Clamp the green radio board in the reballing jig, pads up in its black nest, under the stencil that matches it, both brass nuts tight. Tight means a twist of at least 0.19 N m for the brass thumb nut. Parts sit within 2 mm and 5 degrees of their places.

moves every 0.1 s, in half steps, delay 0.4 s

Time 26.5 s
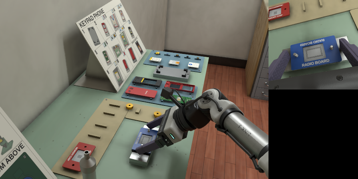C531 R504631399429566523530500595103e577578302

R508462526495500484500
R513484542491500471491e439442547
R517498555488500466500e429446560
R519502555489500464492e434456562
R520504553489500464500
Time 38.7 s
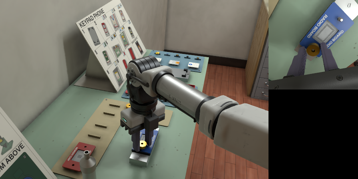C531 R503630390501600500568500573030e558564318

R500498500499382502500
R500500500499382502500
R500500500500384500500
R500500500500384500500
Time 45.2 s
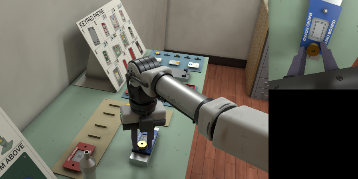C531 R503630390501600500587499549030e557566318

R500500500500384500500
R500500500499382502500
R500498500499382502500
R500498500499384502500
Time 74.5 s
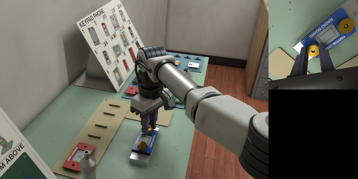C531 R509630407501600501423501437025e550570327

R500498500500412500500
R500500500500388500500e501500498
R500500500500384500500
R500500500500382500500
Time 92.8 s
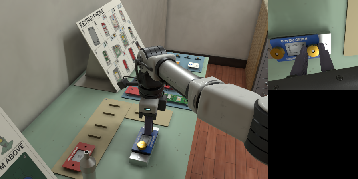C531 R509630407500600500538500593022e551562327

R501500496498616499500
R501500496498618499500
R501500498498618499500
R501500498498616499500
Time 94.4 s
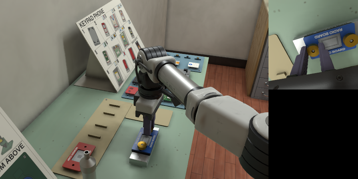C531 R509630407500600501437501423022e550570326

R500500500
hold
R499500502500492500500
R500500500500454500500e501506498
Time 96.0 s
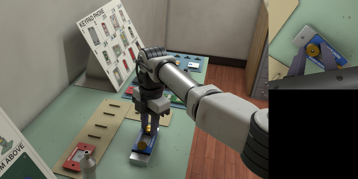C531 R509630407500600500576500435030e550567327

R500500500500384500500
R500500500502384501500
R500498500502384501500
R500500500500382500500
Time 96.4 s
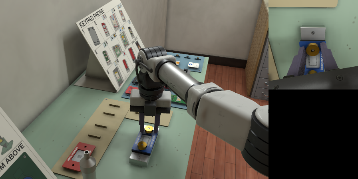C531 R509630407500600500599500514030e550566327

R500500500500382500500
R500500500500382500500
R500498500500384500500
R500500500500384500500
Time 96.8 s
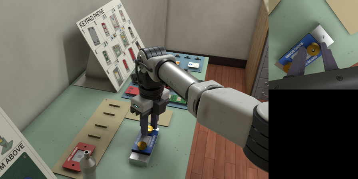C531 R509630407500600500548500588030e551564327

R500500500500384500500
R500500500500382500500
R499500502499382502500
R500500500499384502500e501490503
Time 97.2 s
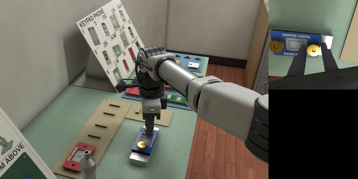C531 R509630407501600500467500594030e551560328

R500500500500392500500
R500500500502428501500
hold
R500500500500496500500
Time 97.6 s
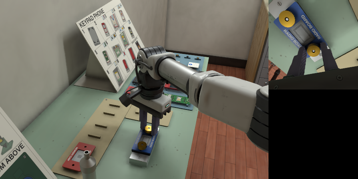C531 R509630407500600500412500548030e551557329

R500500500500500500484
hold
hold
hold
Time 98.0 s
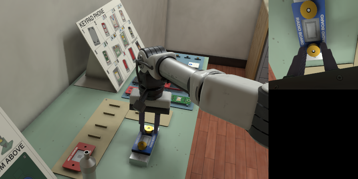C531 R509630407500600500402500518030e551556329

hold
hold
hold
hold
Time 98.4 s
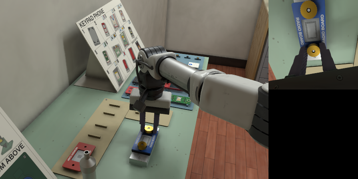C531 R509630407500600500402500518023e551556328

R500500500498546499490
R500500500498590499500
R500500500498612499500
R502500501501612498500
R503500499499614497500
R503500499498614499500
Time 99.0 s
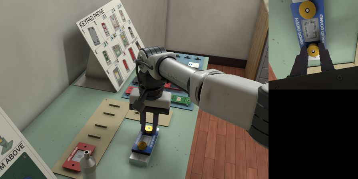C531 R509630407500600500408500538022e551557328

R503500499498612499500
R503500499498612499500
R503500499498614499500e499518496
R503500499498614499500
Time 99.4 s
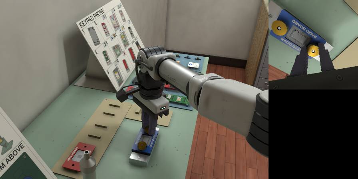C531 R509630407500600500473500596022e551560328

R503500499498612499500
R501500496498612499500
R501500496498614499500
R501500496498614499500
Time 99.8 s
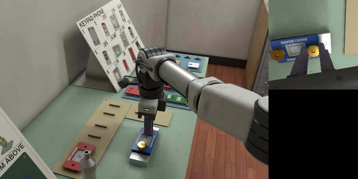C531 R509630407500600501542499591022e551564327

R501500496497612501500
R501500496497612501500
R501500496497614501500e497514503
R501500496497614501500
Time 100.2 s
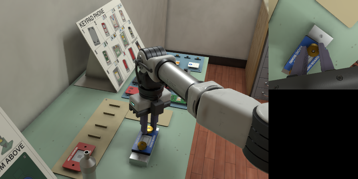C531 R509630407500600501595499533022e551566327

R499500496497614501500
R499500497497608501500
R499500497498584499500
R500500500500462500500
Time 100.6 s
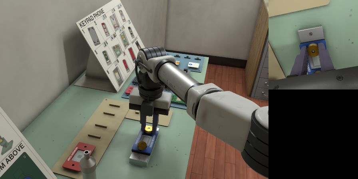C531 R509630407500600501589500454022e550568327

hold
hold
hold
hold
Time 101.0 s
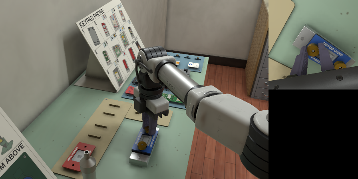C531 R509630407500600500547500412023e550568327

R500500500500512500500
R500500500500524500500
R500500500500522500500
hold
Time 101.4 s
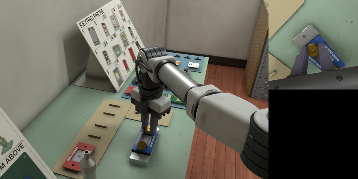C531 R509630407500600500570500428022e550568327

hold
R502500501500504500511
hold
hold
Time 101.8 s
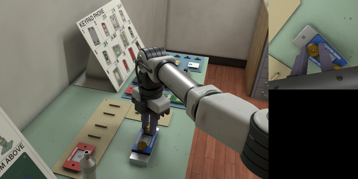C531 R509630407500600500563500422022e550568327

hold
hold
hold
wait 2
R500478500
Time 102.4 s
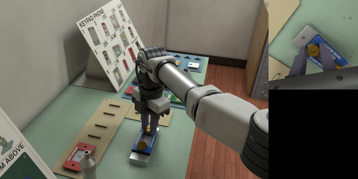C531 R509630407500600500562500421033e550568327

R503454499500500500509
R516430495
R530420491500500500522
R544416490
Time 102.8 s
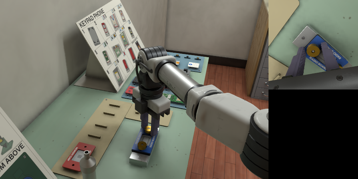C531 R509629407500600500561500421033e550567327

R548422489500500500526
R542440489
R530460493
R516480497501500498500
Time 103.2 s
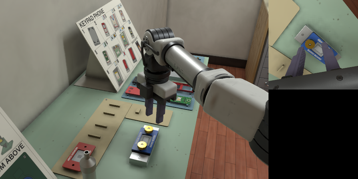C531 R516611406500600501561501421056e554559324

hold
hold
hold
hold
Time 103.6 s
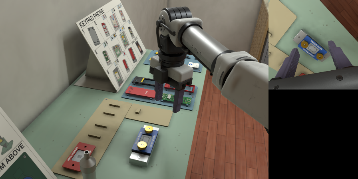C531 R521604404500600501561501421060e557554322

hold
hold
hold
hold
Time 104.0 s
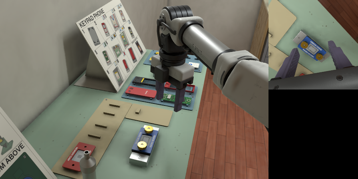C531 R521604404500600501561500421060e557555322

hold
hold
hold
hold
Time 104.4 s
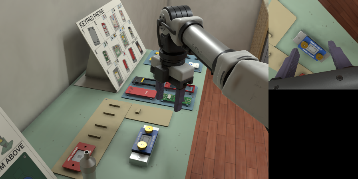C531 R521604404500600501561500421060e557555322

done
